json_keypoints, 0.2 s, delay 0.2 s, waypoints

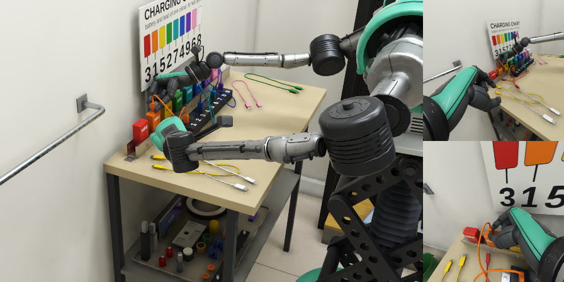R 673 50 101, 7 72 -69, 100 -4 6, 0, tips 15 40 123, 16 60 126, 7 45 63, -10 43 55, -22 42 51. L 455 297 162, 6 -62 -78, -78 45 -42, 14, tips 15 -26 124, 15 -67 126, 6 -44 74, -10 -40 66, -21 -39 60. Base. Camera 17 1188 744, 33 -80 -50, -91 -40 4
{"right": {"points": [664.3, -37.1, 183.6, 662.8, 50.3, 100.8, 682.7, 49.4, 101.9], "thumb": [15.3, 39.7, 122.9], "index": [16.1, 60.5, 126.0], "middle": [6.6, 44.8, 62.8], "ring": [-10.2, 42.9, 55.4], "little": [-21.8, 41.9, 50.9]}, "left": {"points": [447.6, 372.0, 256.1, 441.5, 305.1, 155.1, 468.4, 289.6, 169.6], "thumb": [14.9, -26.2, 124.4], "index": [15.4, -67.1, 125.5], "middle": [6.1, -43.8, 74.5], "ring": [-9.7, -40.2, 66.2], "little": [-20.8, -39.0, 59.8]}, "base": [0.0, 0.0, 0.000]}

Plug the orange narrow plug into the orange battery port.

{"right": {"points": [663.5, -38.1, 186.8, 662.9, 49.1, 103.8, 683.2, 48.1, 105.0], "thumb": [21.3, 74.7, 103.9], "index": [23.7, 19.9, 102.0], "middle": [6.6, 44.8, 62.9], "ring": [-9.8, 41.8, 56.4], "little": [-21.7, 41.9, 50.8]}, "left": {"points": [447.5, 371.3, 256.6, 441.4, 304.6, 155.6, 468.3, 289.0, 170.1], "thumb": [15.0, -26.2, 124.3], "index": [15.3, -67.4, 125.5], "middle": [6.5, -43.0, 74.3], "ring": [-9.7, -40.2, 66.3], "little": [-20.8, -38.8, 60.3]}, "base": [0.0, -0.7, 0.000]}
